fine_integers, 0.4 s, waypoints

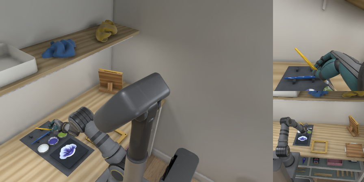R 636 -56 107, 56 40 -73, 79 -52 32, 5, tips 13 30 104, 18 48 105, 3 48 105. Base. Camera -180 433 1049, 38 -72 -58, -84 -53 10
63577,-5577,10657,-24411,-15155,-11376,520,1296,2992,10393,1785,4775,10503,309,4769,10474,0,0,0

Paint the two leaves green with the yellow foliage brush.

63577,-5577,7657,-24412,-15170,-11384,0,1312,3872,10091,1750,4334,10347,336,4425,10312,-4,5,0
